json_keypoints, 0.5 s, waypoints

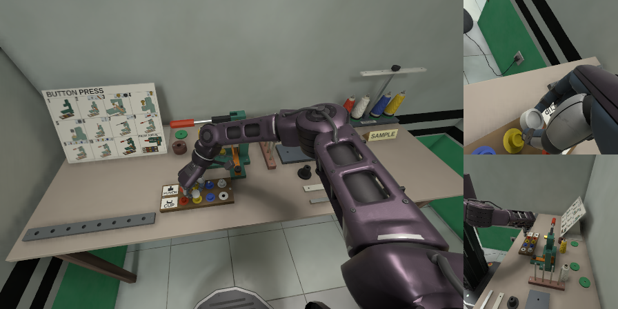R 442 59 88, 0 0 -100, -50 86 0, 11, tips 13 22 104, 13 55 105, 5 38 52, -9 35 47, -18 35 43. Base. Camera 130 -14 601, 66 -9 -75, -14 -99 0
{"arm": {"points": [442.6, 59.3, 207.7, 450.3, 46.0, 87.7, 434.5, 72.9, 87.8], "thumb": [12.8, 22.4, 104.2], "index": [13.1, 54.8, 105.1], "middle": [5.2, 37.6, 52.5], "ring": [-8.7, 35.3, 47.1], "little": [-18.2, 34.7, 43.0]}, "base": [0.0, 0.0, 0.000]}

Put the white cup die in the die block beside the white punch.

{"arm": {"points": [453.4, 3.1, 193.0, 458.0, -6.4, 73.0, 447.9, 10.8, 72.9], "thumb": [13.6, 33.3, 101.5], "index": [14.7, 44.6, 102.3], "middle": [5.2, 37.7, 52.4], "ring": [-8.9, 35.5, 47.0], "little": [-17.9, 34.7, 42.9]}, "base": [-0.1, -0.7, -0.001]}
